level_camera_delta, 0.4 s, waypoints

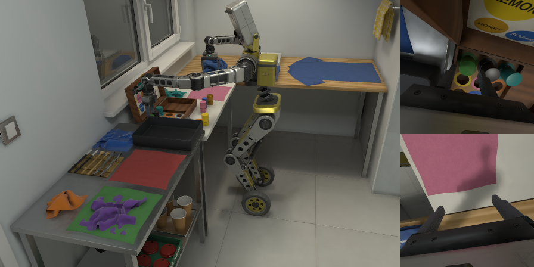R 36 817 2546, 0 100 0, -97 0 26, 110. L -345 856 1874, -3 100 1, 26 0 97, 51. Base. Camera 959, -3 48 88, 100 5 0

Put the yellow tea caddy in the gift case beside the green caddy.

R500500500 L501491501499500497500 B500500500
